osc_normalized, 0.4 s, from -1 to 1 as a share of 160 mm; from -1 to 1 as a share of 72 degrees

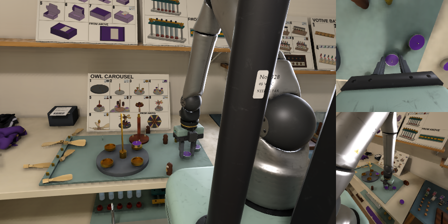R 411 78 827, 0 0 -100, 18 -98 0, 37. Camera -304 291 1295, 92 -17 -36, -16 -99 4

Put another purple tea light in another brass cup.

[0.000, 0.000, 0.072, 0.000, 0.000, 0.000, 0.44]
